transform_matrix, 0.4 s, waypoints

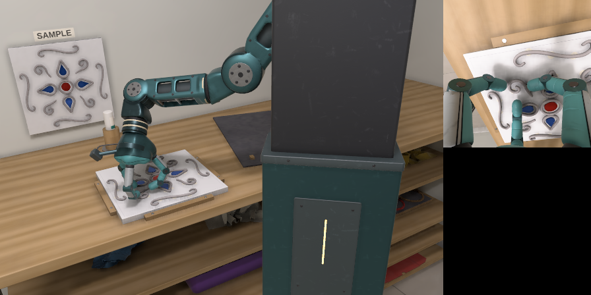R 2 444 29, 0 0 -100, 100 2 0, 39, tips 0 -28 136, 24 14 136, -24 14 137. Base. Camera -808 30 538, 89 22 -41, 22 -97 -4
matrix: -0.024 1.000 0.002 0.002 1.000 0.024 -0.001 0.444 -0.001 0.002 -1.000 0.029; gripper: 0.039; thumb: 0.000 -0.028 0.136; index: 0.024 0.014 0.136; middle: -0.024 0.014 0.137
base: 0.000 0.000 0.000

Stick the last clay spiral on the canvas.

matrix: 0.043 0.999 0.002 0.010 0.999 -0.043 -0.001 0.435 -0.001 0.002 -1.000 0.034; gripper: 0.025; thumb: 0.000 -0.021 0.136; index: 0.018 0.011 0.136; middle: -0.018 0.010 0.137
